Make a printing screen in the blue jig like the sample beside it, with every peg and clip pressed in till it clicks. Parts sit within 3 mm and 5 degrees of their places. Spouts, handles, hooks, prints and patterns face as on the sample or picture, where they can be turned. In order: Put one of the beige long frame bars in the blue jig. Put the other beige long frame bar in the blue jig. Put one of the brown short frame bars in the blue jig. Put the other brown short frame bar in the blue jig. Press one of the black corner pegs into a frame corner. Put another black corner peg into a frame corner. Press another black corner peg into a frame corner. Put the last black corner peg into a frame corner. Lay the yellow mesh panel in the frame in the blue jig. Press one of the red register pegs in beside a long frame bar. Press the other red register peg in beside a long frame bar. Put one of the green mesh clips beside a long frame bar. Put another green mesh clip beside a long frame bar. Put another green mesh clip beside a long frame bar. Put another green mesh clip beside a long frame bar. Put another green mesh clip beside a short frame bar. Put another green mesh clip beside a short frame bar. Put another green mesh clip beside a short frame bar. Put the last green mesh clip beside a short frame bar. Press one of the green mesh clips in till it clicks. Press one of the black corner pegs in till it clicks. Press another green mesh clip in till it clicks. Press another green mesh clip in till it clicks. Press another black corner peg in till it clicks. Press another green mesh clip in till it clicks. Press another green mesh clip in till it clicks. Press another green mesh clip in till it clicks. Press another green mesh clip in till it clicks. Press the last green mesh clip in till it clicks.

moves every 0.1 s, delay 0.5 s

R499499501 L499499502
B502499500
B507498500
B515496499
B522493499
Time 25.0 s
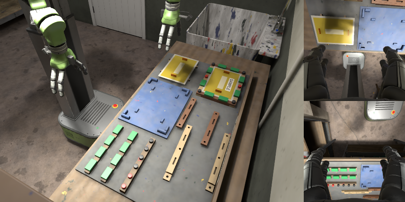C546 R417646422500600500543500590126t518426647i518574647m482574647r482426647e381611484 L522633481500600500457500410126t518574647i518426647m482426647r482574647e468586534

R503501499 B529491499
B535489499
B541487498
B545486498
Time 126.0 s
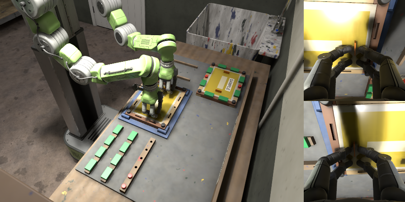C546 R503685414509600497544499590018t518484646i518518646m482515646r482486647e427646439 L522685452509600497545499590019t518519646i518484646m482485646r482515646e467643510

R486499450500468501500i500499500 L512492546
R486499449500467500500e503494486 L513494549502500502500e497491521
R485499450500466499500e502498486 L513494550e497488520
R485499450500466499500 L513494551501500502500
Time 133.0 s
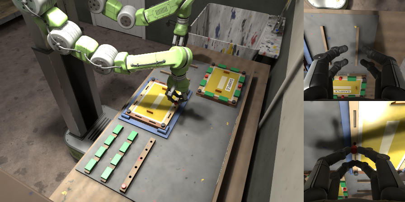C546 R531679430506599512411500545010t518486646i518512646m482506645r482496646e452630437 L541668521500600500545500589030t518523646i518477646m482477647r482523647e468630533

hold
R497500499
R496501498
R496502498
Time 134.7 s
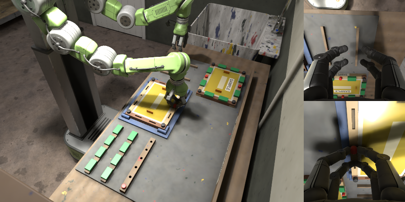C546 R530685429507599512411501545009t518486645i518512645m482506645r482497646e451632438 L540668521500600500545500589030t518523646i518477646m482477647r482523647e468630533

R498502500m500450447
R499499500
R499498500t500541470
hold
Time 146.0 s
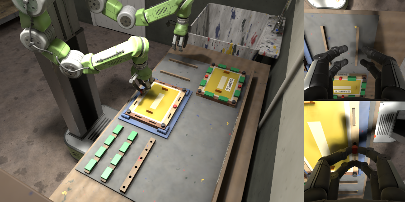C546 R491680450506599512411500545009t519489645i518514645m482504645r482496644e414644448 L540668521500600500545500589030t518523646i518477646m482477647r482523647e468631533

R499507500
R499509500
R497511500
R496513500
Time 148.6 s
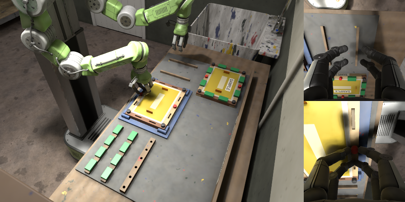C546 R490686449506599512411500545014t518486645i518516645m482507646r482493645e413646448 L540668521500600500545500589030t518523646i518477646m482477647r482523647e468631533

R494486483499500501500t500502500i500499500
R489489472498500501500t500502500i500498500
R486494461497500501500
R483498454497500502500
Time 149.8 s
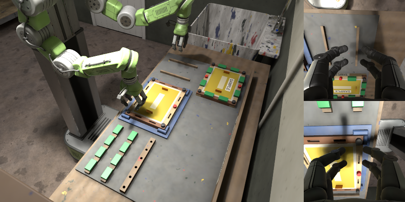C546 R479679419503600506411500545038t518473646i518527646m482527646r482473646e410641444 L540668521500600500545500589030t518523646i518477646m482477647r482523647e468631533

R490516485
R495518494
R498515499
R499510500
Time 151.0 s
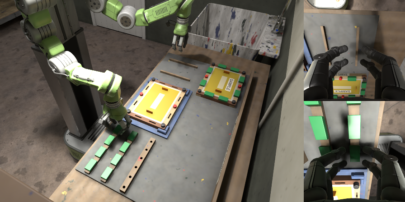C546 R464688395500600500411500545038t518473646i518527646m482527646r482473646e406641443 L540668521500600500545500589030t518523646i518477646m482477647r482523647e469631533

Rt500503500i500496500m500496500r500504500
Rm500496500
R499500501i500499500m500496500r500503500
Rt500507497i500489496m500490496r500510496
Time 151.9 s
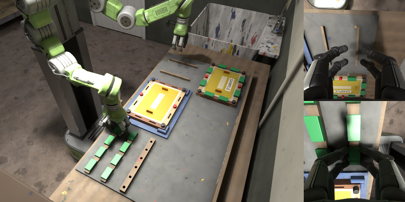C546 R464692395500600500411500545024t518481646i518520647m482520646r482480646e405643443 L540668521500600500545500589030t518523646i518477646m482477647r482523647e469631533

R500477501
R503476506
R507478512
R514485523
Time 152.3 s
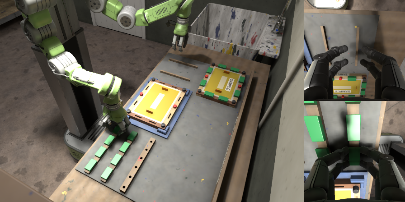C546 R464691395500600500411500545020t519483646i518519646m482518645r482482645e405642443 L540668521500600500545500589030t518523646i518477646m482477647r482523647e469631533

R520492533
R524496540
R526498543
R525500545
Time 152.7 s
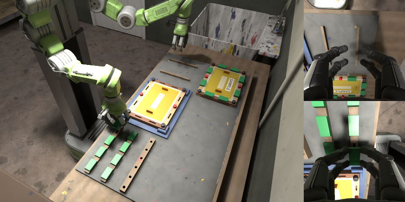C546 R464683396500600500411500545020t518483646i518519646m482518645r482482645e406639443 L540668521500600500545500589030t518523646i518477646m482477647r482523647e469631533

R524500546
R522500546
R520500547
R519499548
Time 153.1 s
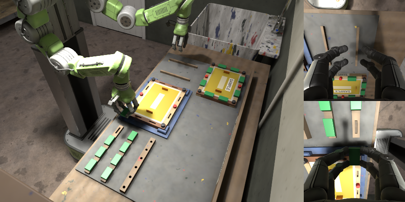C546 R474678411500600499411500545020t518483646i518519646m482518645r482482645e408638444 L540668521500600500545500589030t518523646i518477646m482477647r482523647e469631533

R519499548
R518500546
R516502543
R512505533
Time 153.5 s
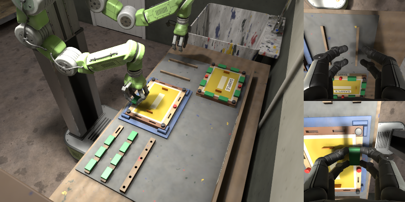C546 R484678431500600499411500545020t518483646i518519646m482518645r482482645e412639446 L540668521500600500545500589030t518523646i518477646m482477647r482523647e469631533

R508508522
R503508511
R500506503
R499503500
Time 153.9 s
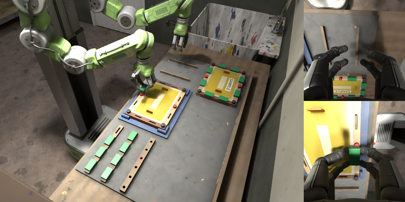C546 R492679451500600499411500545020t518483646i518519646m482518645r482482645e418639449 L540668521500600500545500589030t518523646i518477646m482477647r482523647e469631533

R499501499
R499500499
hold
hold
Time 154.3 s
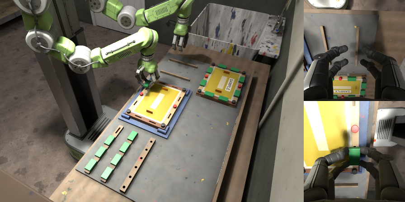C546 R496682459500600500411500545020t518483646i518519646m482518645r482482645e422641452 L541668521500600500545500589030t518523646i518477646m482477647r482523647e468631533

R498499499501500499500
R498499499503500499500
R497500498505500498500
R497499497507500496500
R497499496508500495500
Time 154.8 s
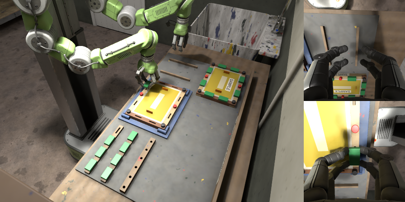C546 R496683459500600500411500545020t518483646i518519646m482518645r482482645e422641452 L540668521500600500545500589030t518523646i518477646m482477647r482523647e468631533

R497499496507500495500
R497499497505500497500
R498499498504500498500
hold
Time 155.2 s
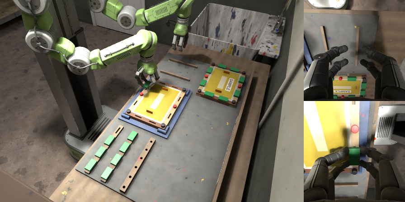C546 R495683459502600504411500545020t518483646i518519646m482518645r482482645e421642451 L540668521500600500545500589030t518523646i518477646m482477647r482523647e468631533

hold
hold
R499499501498500501500
R499499501497499502500
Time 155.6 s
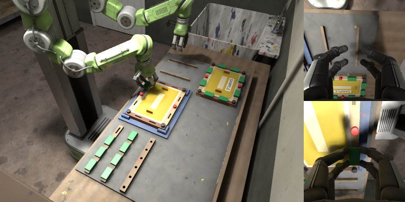C546 R495682458508599514411501545020t518483646i518519646m482518645r482482645e417645449 L540668521500600500545500589030t518523646i518477646m482477647r482523647e469631533

R499499502494499503500
R500499503492499504500
R501499503491500504500
R501498503491500504500
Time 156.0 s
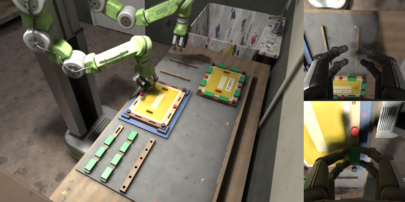C546 R495682458509598516411501545020t518483646i518519646m482518645r482482645e416645449 L540668521500600500545500589030t518523646i518477646m482477647r482523647e469631533

R499499503493499504500
R499499502496499502500
R499499500498500501500
Rt499521490i501470486m501473487r501528486
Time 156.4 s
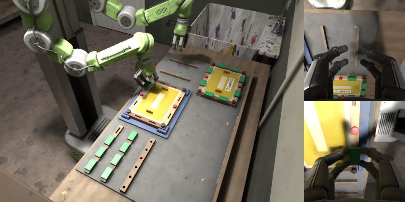C546 R495682458504600508410500544020t518483646i518519646m482518645r482482645e419643450 L540668521500600500545500589030t518523646i518477646m482477647r482523647e469631533

Ri501470486m501473487r501528486
Ri501470486m501472487r501528486
R499500500i501471486m501472487r501528487
R499503500i501471486m501472487r501528487
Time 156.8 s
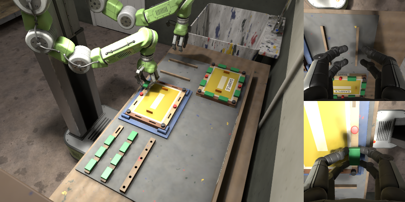C546 R495682459499600498410500543020t518483646i518519646m482518645r482482645e422641452 L541668521500600500545500589030t518523646i518477646m482477647r482523647e468631533

R500506500501500500500
R500507499
R499506499
R498505500
R499504500
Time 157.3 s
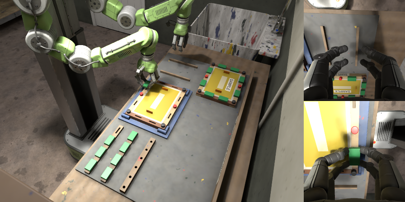C546 R495682459498600497410500543020t518483646i518518646m482518645r482482645e422641452 L540668521500600500545500589030t518523646i518477646m482477647r482523647e468631533

hold
hold
hold
Rt500511496i501484495m501485495r501515495
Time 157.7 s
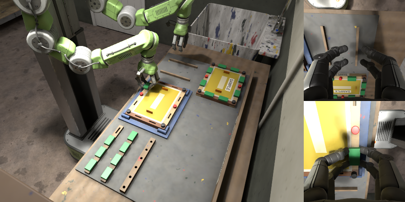C546 R495685459498600498410499543020t518483646i518518646m482518645r482482645e422642452 L540668521500600500545500589030t518523646i518477646m482477647r482523647e468631533

R499498499t500499500i500499500m500499500r500501500
Ri500501500m500501500r500499500
R498499500t500499500i500501500m500501500r500499500
Rt500499499i500501499m500501499r500499499
R499499500t500498500i500502500m500502500r500498500
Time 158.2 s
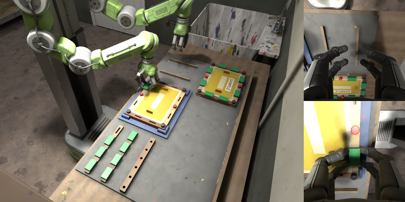C546 R495686459498600498410499543020t518483646i518519646m482518645r482482645e422642452 L540668521500600500545500589030t518523646i518477646m482477647r482523647e468631533

R499498500t500493500i500506500m500506500r500494500
R499495499t501494501r500494501
R498490497
R497486492
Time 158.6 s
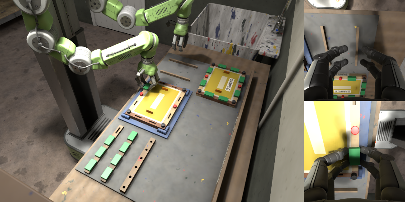C546 R495686459498600498410499543025t518480646i518521646m482521646r482480646e422642452 L540668521500600500545500589030t518523646i518477646m482477647r482523647e469631533

R495486480t500499500
R493489467r500499500
R490495456501500500500
R489498450
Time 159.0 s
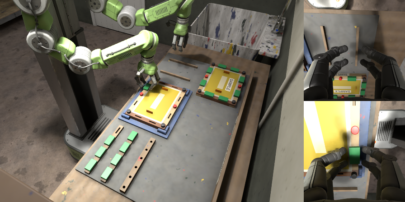C546 R495685459498600498410499543034t518475646i518525646m482525646r482476646e422642452 L540668521500600500545500589030t518523646i518477646m482477647r482523647e468631533

R488500448
R488500448
R489500448500501500500
R489499448
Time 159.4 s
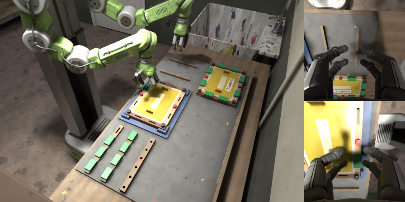C546 R494679451499600498410500543038t518473646i518527646m482527646r482474646e421639450 L540668521500600500545500589030t518523646i518477646m482477647r482523647e468631533

R489499448
R489500449499500499500
R489500449499501499500
R489500451
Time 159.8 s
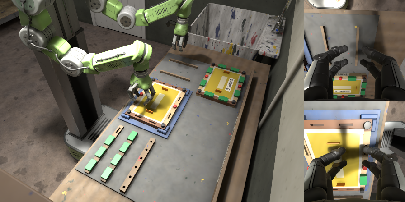C546 R489679426499600500410499543038t518473646i518527646m482527646r482473646e418639445 L540668521500600500545500589030t518523646i518477646m482477647r482523647e469631533

R491504458
R493509469500500500500
R495515482
R498518493
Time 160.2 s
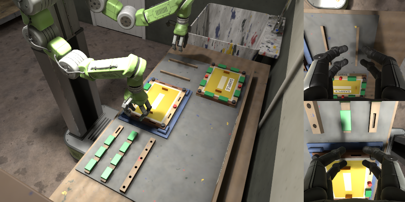C546 R484679404500600500410500544038t518473646i518527646m482527646r482473646e419638439 L540668521500600500545500589030t518523646i518477646m482477647r482523647e469631533

R499515499
R499510501
hold
R500501501
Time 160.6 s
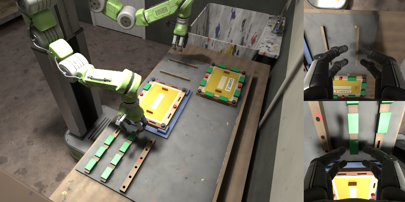C546 R481681389500600501411499545038t518473646i518527646m482527646r482473646e421637432 L540668521500600500545500589030t518523646i518477646m482477647r482523647e468631533

hold
hold
R498504500t500502500i500498500m500498500r500503500
R498508500t500504500i500492500m500493500r500505500
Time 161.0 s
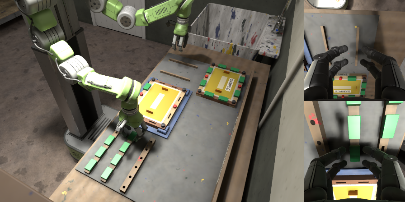C546 R481688387500600501411499545038t518473646i518527646m482527646r482473646e421639432 L540668521500600500545500589030t518523646i518477646m482477647r482523647e468631533

R498507500499500499500t500504500i500496500m500491500
R498505500t500504500i500496500m500496500r500505500
Rt500504500i500496500m500496500r500505500
Rt500504500
Rt500501500i500498500m500498500
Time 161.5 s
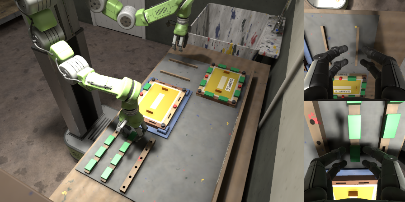C546 R481689387500600500411500545037t518473646i518527646m482527646r482474646e420640432 L540668521500600500545500589030t518523646i518477646m482477647r482523647e468631533

Rt500508497i500487495m500486495r500514495
Rt500517493i500475489m500475489r500526488
Rt500521491i500470485m500469485r500531484
R499495501t500520491
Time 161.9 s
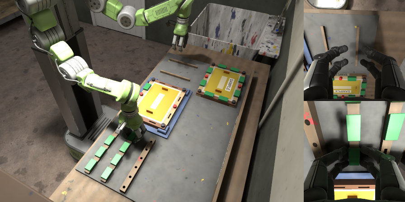C546 R481692387500600500411501545028t518478646i518522646m482520646r482479647e419641433 L540668521500600500545500589030t518523646i518477646m482477647r482523647e468631533

R499490501i500472486
R499482500
R500476501
R505474506
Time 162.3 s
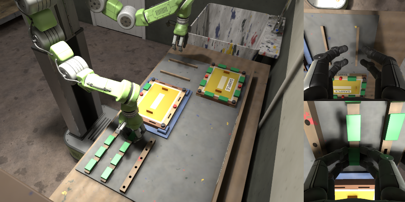C546 R481692387500600499411501545022t518481646i518518646m482518646r482481646e419641433 L540668521500600500545500589030t518523646i518477646m482477647r482523647e468631533

R511478512
R521486521
R530493529
R536497534
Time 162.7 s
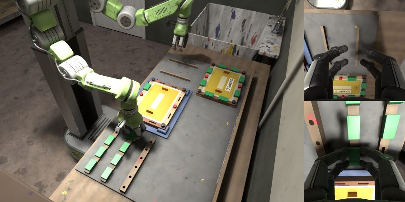C546 R481688387501600499411501545020t518482646i518518646m482518646r482482646e420640433 L540668521500600500545500589030t518523646i518477646m482477647r482523647e468631533

R538499537501500500500
R538499538
R537499537
R537499537
